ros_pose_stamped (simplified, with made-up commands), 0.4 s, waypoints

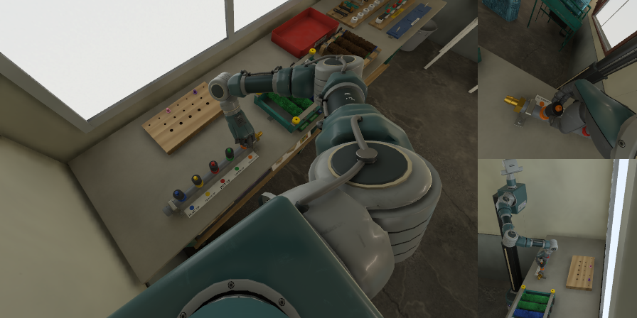R 397 -266 109, 1 1 -100, -100 -2 -1, 25, tips 14 27 124, 25 67 126, 6 67 125, -10 40 62, -21 40 56. Base. Head -34 66. Camera 103 -39 753, 33 -23 -91, -57 -82 0
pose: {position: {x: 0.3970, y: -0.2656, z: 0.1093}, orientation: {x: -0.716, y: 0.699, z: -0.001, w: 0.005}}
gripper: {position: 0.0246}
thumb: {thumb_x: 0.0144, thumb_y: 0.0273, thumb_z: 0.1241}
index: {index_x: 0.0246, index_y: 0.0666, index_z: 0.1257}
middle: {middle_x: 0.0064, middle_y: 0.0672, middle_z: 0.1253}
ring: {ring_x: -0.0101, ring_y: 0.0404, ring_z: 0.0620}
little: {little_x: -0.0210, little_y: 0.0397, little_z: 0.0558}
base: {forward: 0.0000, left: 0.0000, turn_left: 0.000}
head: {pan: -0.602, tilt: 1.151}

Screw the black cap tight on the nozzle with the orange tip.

pose: {position: {x: 0.3970, y: -0.2656, z: 0.1113}, orientation: {x: -0.374, y: 0.928, z: 0.000, w: 0.009}}
gripper: {position: 0.0097}
thumb: {thumb_x: 0.0174, thumb_y: 0.0413, thumb_z: 0.1211}
index: {index_x: 0.0230, index_y: 0.0581, index_z: 0.1236}
middle: {middle_x: 0.0061, middle_y: 0.0601, middle_z: 0.1226}
ring: {ring_x: -0.0100, ring_y: 0.0413, ring_z: 0.0576}
little: {little_x: -0.0213, little_y: 0.0408, little_z: 0.0524}
base: {forward: -0.0002, left: 0.0002, turn_left: 0.000}
head: {pan: -0.599, tilt: 1.149}
